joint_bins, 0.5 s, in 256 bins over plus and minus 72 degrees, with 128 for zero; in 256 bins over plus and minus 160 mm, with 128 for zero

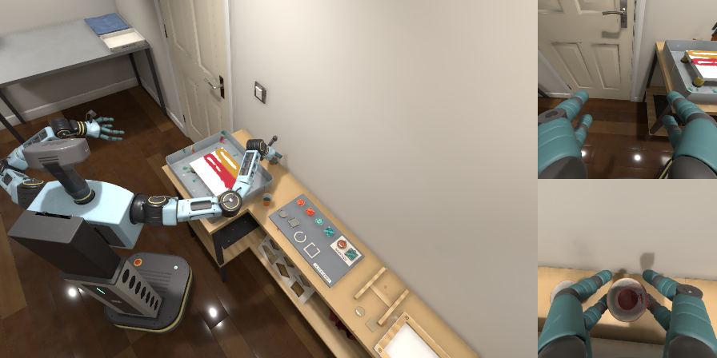R joints 60 75 -48 72 -124 66 -54, 564 -651 95, 50 -41 -76, -64 -77 0, 38, tips 19 -27 131, 19 27 131, -19 27 131, -19 -27 131. L joints 51 63 -32 128 -105 60 -75, 508 137 197, 64 -57 -52, -67 -74 0, 100, tips 19 58 131, 19 -58 131, -19 -58 131, -19 58 131. Torso joints 603. Base. Camera -420 -643 1174, 61 0 -79, 11 -99 8

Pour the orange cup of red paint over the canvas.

122 128 125 128 128 120 132 87 128 128 128 128 128 128 128 128 128 128 128 127 128 128 128 128 128 128 128 228 128 128 128 128 128 128 128 128 128 128 128 128 128 128 128 128
